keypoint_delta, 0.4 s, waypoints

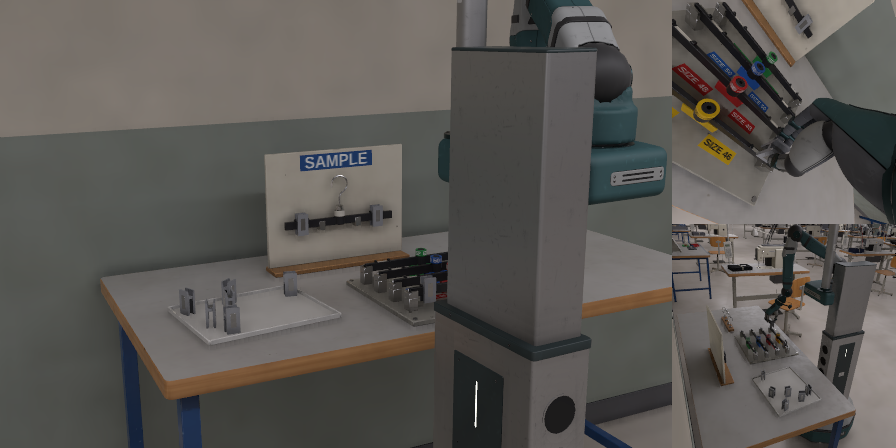R 378 477 1768, 20 98 -4, -35 11 93, 15, tips 14 27 124, 21 56 125, 5 57 124. Base. Camera 593, 0 23 97, 100 1 0

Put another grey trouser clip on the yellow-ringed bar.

R500538499495501514505498486t502519495i499486494m500494497 B500500500
